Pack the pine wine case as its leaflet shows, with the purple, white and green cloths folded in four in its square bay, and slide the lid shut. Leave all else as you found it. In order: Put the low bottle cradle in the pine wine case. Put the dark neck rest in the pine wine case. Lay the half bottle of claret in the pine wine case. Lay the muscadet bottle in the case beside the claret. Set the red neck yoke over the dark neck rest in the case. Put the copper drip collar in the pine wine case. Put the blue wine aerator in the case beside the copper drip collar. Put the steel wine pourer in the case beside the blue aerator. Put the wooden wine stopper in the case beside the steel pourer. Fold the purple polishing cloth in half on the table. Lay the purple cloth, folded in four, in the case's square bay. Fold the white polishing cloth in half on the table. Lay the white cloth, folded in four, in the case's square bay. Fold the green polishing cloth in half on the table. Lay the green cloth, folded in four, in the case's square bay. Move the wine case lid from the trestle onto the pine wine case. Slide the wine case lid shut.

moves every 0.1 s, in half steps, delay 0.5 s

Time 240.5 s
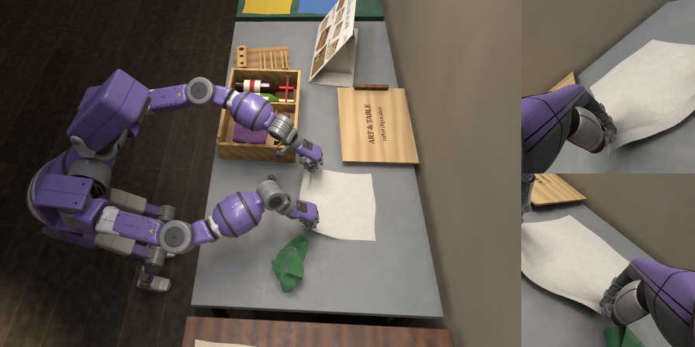C556 R519789393502600500600498498000t515548621i521555625m504556624r488551622e426752363 L527789446502600500401502517000t516453622i522446624m504445625r488449622e437730486

R443482502 L443482504501504502500e482482555
R442484503499498503500 L441484505501504502500
R440488504499498503500 L441486505e478486550
R440488504 L440486507e478492550
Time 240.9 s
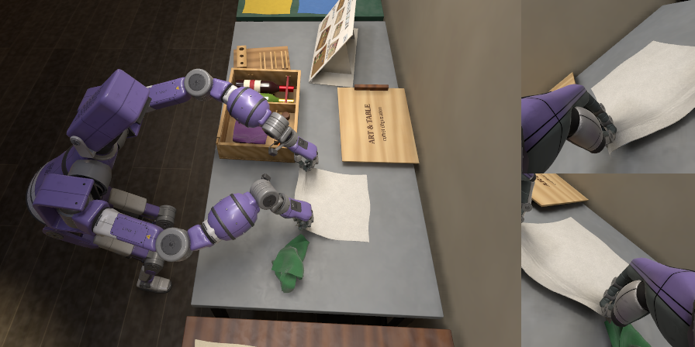C556 R511786394501600500600499500000t515548621i521555625m504556624r488551622e423753355 L520786447501600500402501519000t516453622i522446624m504445625r488449622e435723494

R441486505e481496467 L441486505e479488540
R442486507e483494471 L443488504e481492539
R441488505e482496473 L441490505501502502500e482502541
R441490505 L442490507
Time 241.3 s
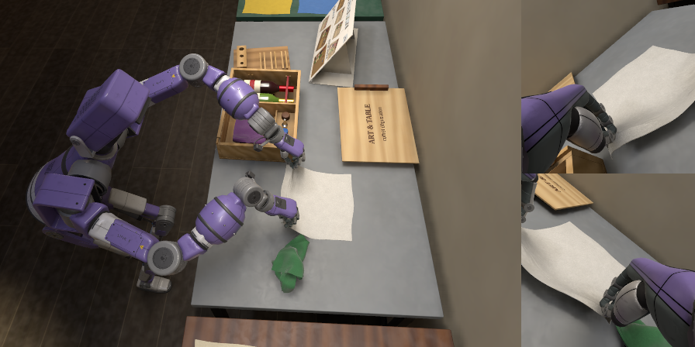C556 R498782395501600500600499502000t515548621i521555625m504556624r488551622e419754346 L507782448501600500402501521000t516453622i522446624m504445625r488449622e430719506

R441488505501498502500 L441490505
R443488504 L441488505e480504535
R441488505 L440486507e479510538
R442488507 L442488507e481504529
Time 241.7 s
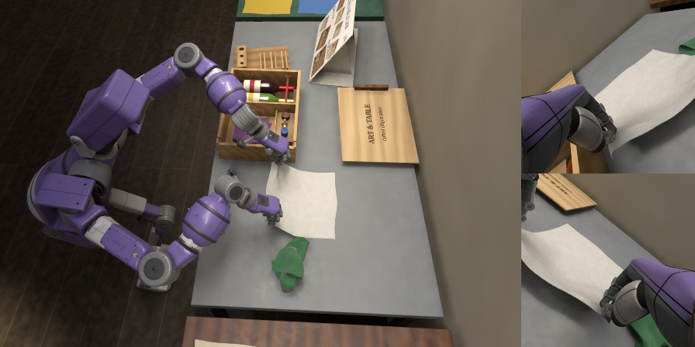C556 R485779396501600500600499502000t515548621i521555625m504556624r488551622e414754339 L494779449501600500402501522000t516453622i522446624m504445625r488449622e426717515

R448490505 L450490504498502501500e483498521
R458492502 L458492502e486502519
R469494501 L468496502e491508516
R479496502498498501500 L478496503501500502500e495508511
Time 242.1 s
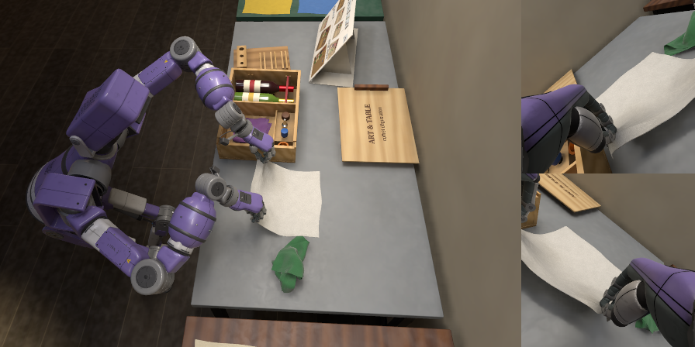C556 R474777397501600500600499502000t515548621i521555625m504556624r488551622e411754334 L482777450501600500402500522000t516453622i522446624m504445625r488449622e421718523

R489498502 Le499506506
hold
R500500500
hold
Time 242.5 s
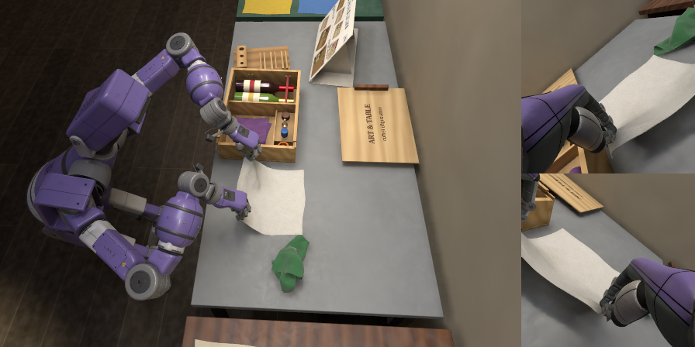C556 R463775397500600500600500502000t515548621i521555625m504556624r488551622e408753332 L472775451501600499403501523000t516453622i522446624m504445625r488449622e418719527

hold
R493500500 L494500502
R486500500 L485500503
R477500501 L478500503
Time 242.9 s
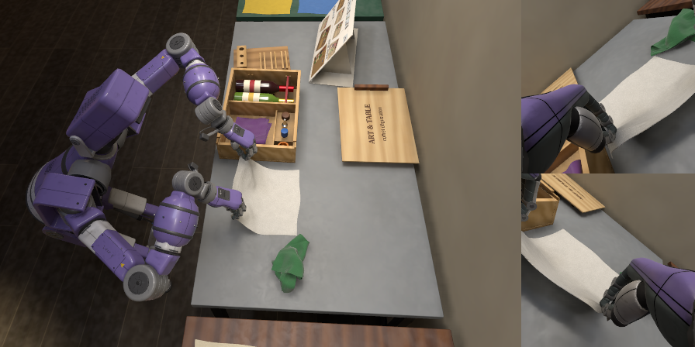C556 R461775398500600500600500503000t515548621i521555625m504556624r488551622e408753332 L470775452500600500403500523000t516453622i522446624m504445625r488449622e418719528

R474500501 L477498506500498500500
R494500499499498503500 L491498504501498502500
R521498498501498504500 L509498499501500504500
R538496496502500506500 L528498496502500506500
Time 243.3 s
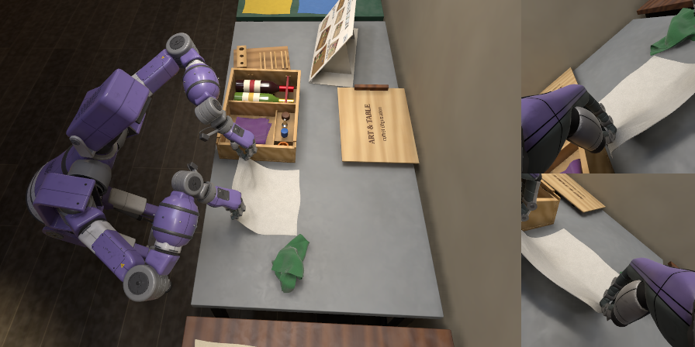C556 R460775398500600500600500503000t515548621i521555625m504556624r488551622e408753331 L468775452500600500403500523000t516453622i522446624m504445625r488449622e418719529

R547496495500500507500 L543498496503500508500
R550498496499500506500 L545498496501500509500
R550500496499500506500 L544502495500500507500e518498473
R550502496499500506500 L545506496502500506500e519496471
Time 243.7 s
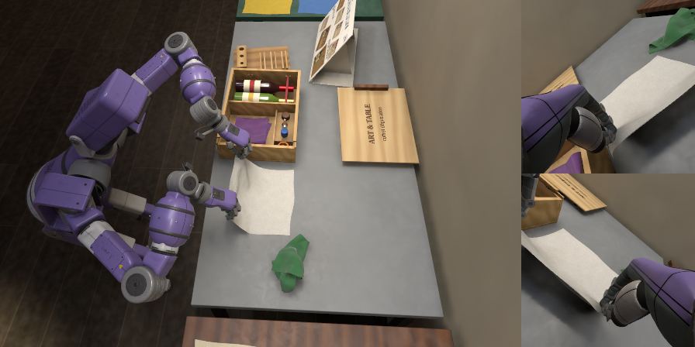C556 R459774398499600500600501504000t515548621i521555625m504556624r488551622e408753331 L466774452499600500402499522000t516453622i522446624m504445625r488449622e417719529

R549504494501500504500 L544506497503500508500
R549508494502500506500e515492519 L543510496503500508500
R547512495500500507500 L542514494502500506500
R548514497500500507500 L543518496502500506500
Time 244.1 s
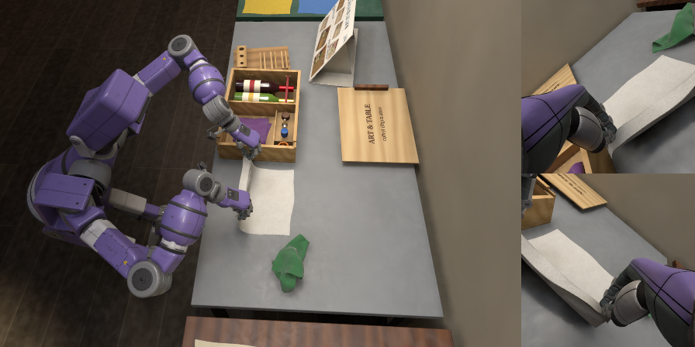C556 R470774397492600499600508504000t515548621i521555625m504556624r488551622e412752335 L477775451492600501403491522000t516453621i522446624m504445625r488449622e421719524

R545518496500500507500 L541520497502500506500
R544522495500500507500 L538522496502500506500
R543524496499500506500 L536524496502500506500
R541528497499500506500 L536526496501500504500
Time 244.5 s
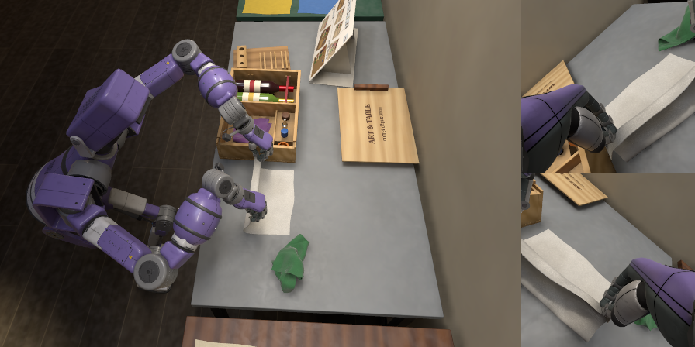C556 R480776395488599500599512504000t515548621i521555625m504556624r488551622e415750340 L485776450486599503403486522000t516453621i522446624m504445625r488449622e426720517

R538530496499500506500 L534530497501500504500
R536532496 L532530498
R536532496499502503500 L531528496501500502500
R529530497499500503500 L527526497501500502500
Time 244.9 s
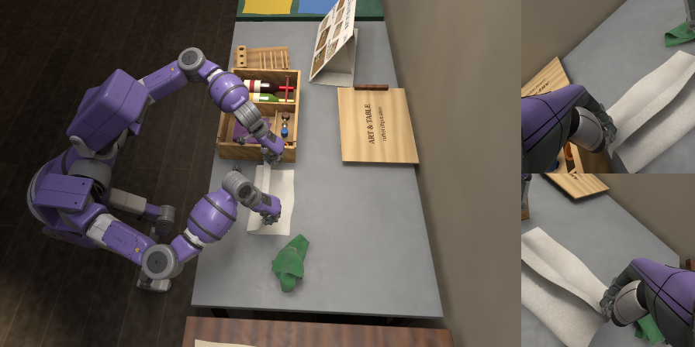C556 R489780394482598500598518504000t515548621i521555625m504556624r488551622e419751347 L493781450481598505404481522000t516453621i522446624m504445625r488449622e430724511

R523524499499500503500 L522522497499500503500
R518520498 L516516499
R513512498 L512512499
R506506498
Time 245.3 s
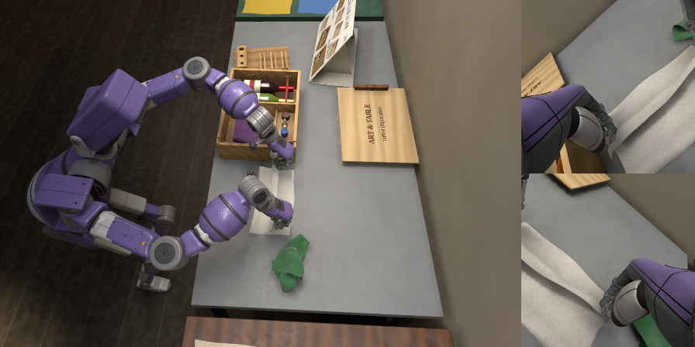C556 R498787394478597499597522504000t515548621i521555625m504556624r488551622e423752354 L501788449478597505405477522000t516453621i522446624m504445625r488449622e434729504

R503502501
R500500500500500500500
hold
hold
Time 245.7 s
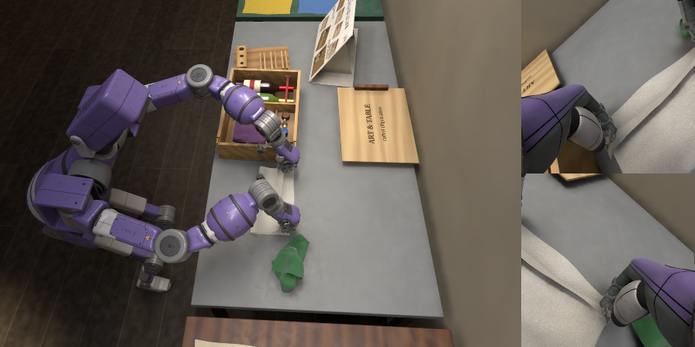C556 R502791393476597499597524504000t515548621i521554625m504556624r488551622e424752358 L504792448477597505405476522000t516453621i522446624m504445625r488449622e435732500

hold
hold
R504508499 L504508499
R509514499 L509514499501500502500e503500486
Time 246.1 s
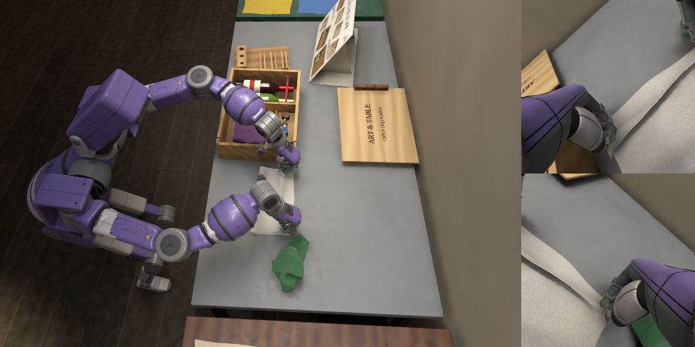C556 R502792393476597499597524504000t515548621i521554625m504556624r488551622e424752358 L504792448477597505405476522000t516453621i522446624m504445625r488449622e435732500

R509516499 L509516499e503502486
R506512498 L507512500
R503506501
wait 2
L500500500
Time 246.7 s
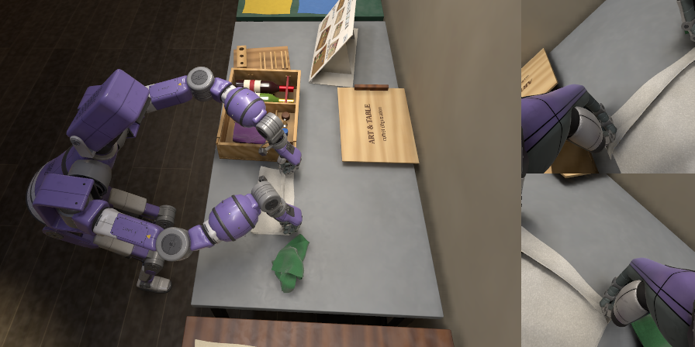C556 R503794393476597499597524504000t515548621i521554625m504556624r488551622e425753359 L506794448476597505406475522000t516453621i522446624m504445625r488449622e436733498

Rt502504498i499494497m501498499r500503500 Lt501494498i499506498m500502499r500497500
Rt501493502i500501500m501503500r500508500 Lt500506501i499498500m500497500r500492500
Rt500485504i500506501m500506501r500509500 Lt499514503i500493501m500494501r500491500
Rt500484503i500506500m500507501r500509500 Lt499515503m500493501r500491500
Rt500489502i500505500m500504501 Li500495501
Lt500504500
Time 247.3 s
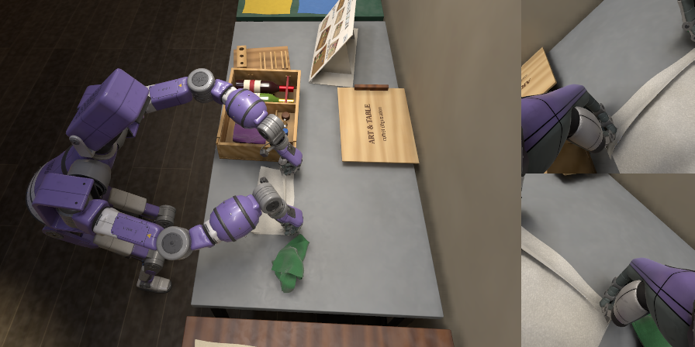C556 R504795393476597499597524504000t515548621i521555625m504556624r488551622e425753360 L506795448476597505405476522000t516453622i522445625m504445625r488449622e436733498

Rt500499500
Rt500498500i500503500m500502500r500502500 Lt500501500i500498500m500499500r500499500
Rt500495500i500506500m500505500r500505500 Lt500506500i500494500m500495500r500495500
Rr500505500 Lr500495500
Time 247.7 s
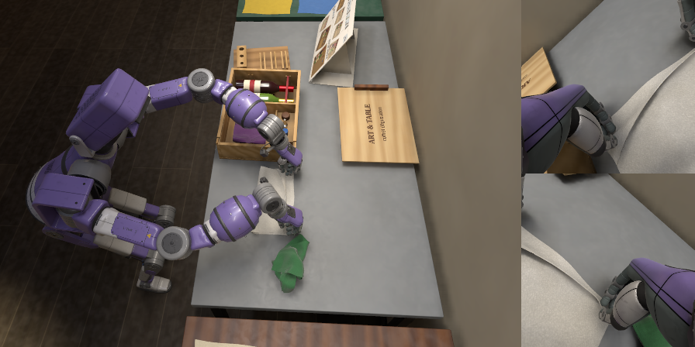C556 R504795393476597499597524504012t515534624i521560625m504561625r488561622e425753360 L506795448476597505405476522012t515466624i521439625m504439625r488439622e436733498

hold
hold
hold
Rt500497500i500502500m500503500r500502500 Lt500502501i500498500m500498500r500498500
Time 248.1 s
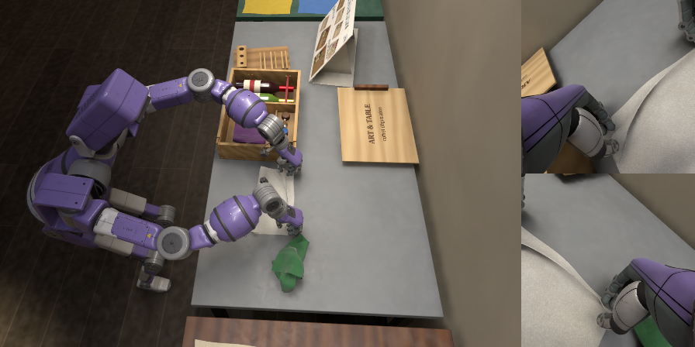C556 R504795393476597499597524504019t515530624i521564625m504564625r488564622e425753360 L506795448476597505406476522018t515469624i521437626m504436625r488436622e436733498

R500498500 L500498500
R500496500t500498500m500502500 L500496500t500502500r500498500
R500492500 L500492500
R501486502 L500486500
R501480502 L500480500
R500474500 L500474500
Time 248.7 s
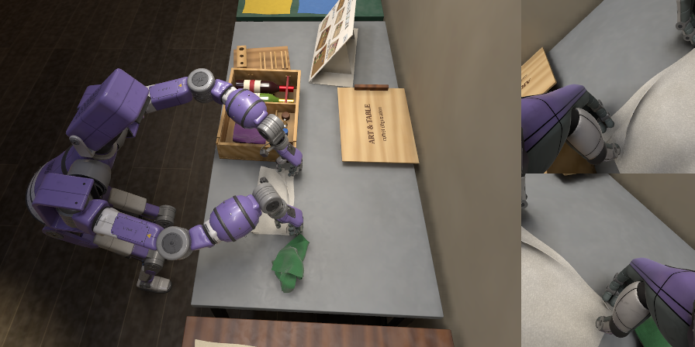C556 R504795393476597499597524504027t515526624i521568625m504568625r488569622e425753360 L506795448476597505406476522028t515475625i521432626m504432626r488432622e436733498

R499466498 L500466500
R500458500 L502458499
R500460500 L500460500
R500468500 L500466500
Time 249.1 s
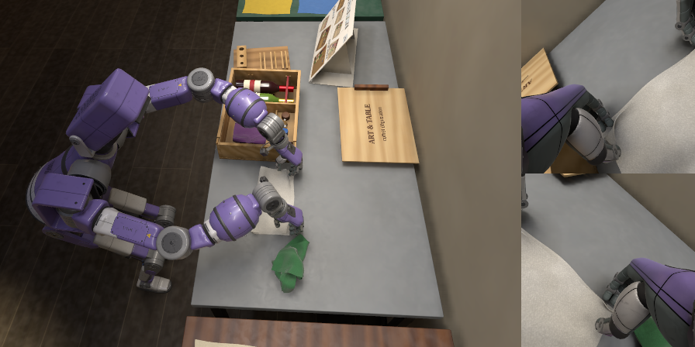C556 R504792393476597499597524504030t515525624i521569625m504569625r488570622e425752360 L506793448476597505406476522030t515476624i521431626m504431626r488430622e436732498

R500480500 L500480500
L500494500
R500500500
hold
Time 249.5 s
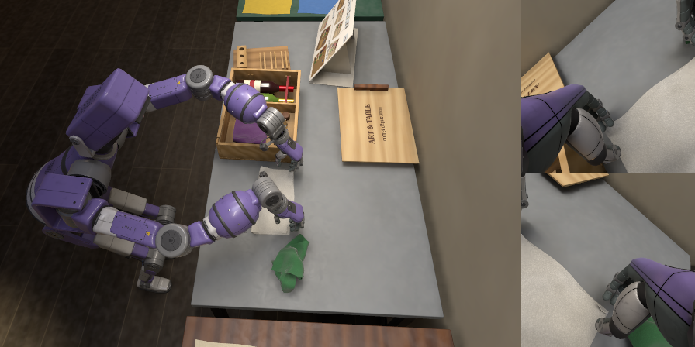C556 R504785393476597499597524504030t515524624i521569625m504569625r488570622e426748361 L506785448476597505405476522031t515476624i521431626m504431626r488430622e435729498

R499500498
R496498491 L498500497499504498500
R492494481501500497500e491496472 L498500494499508498500m500499500r500499500
R486490471501500494500 L496500491499512498500
R481484460500502493500 L494500487499518498500i500499500
